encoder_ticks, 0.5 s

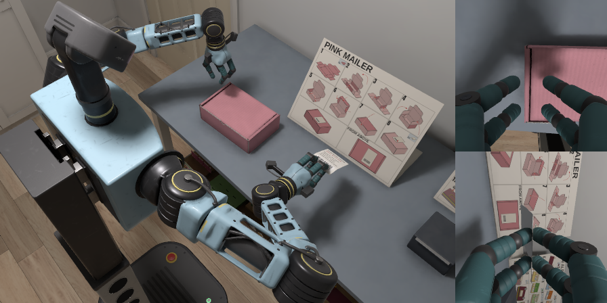R joints 71 81 -116 135 146 58 -68, 479 -267 992, 96 4 -28, 28 1 96, 0, tips 18 -4 130, 19 7 131, -19 6 131, -19 -6 130. L joints 58 37 -55 85 60 -97 132, 548 222 952, 7 1 -100, 8 -100 0, 24, tips 19 20 131, 19 -20 131, -19 -20 131, -19 20 131. Torso joints 753. Base. Camera -136 -646 1981, 38 47 -80, 75 -66 -4
2856,2968,733,3589,3713,2712,1272,0,18,-4,130,19,7,131,-19,6,131,-19,-6,130,2706,2474,1417,3017,2735,943,3546,24,19,20,131,19,-20,131,-19,-20,131,-19,20,131,753,0,0,2048

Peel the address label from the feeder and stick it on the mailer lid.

2831,2611,782,3560,3872,2996,1193,0,18,2,127,19,-4,125,-19,-5,125,-19,4,125,2706,2474,1417,3018,2736,943,3546,24,19,20,131,19,-20,131,-19,-21,131,-19,20,131,753,0,0,2048
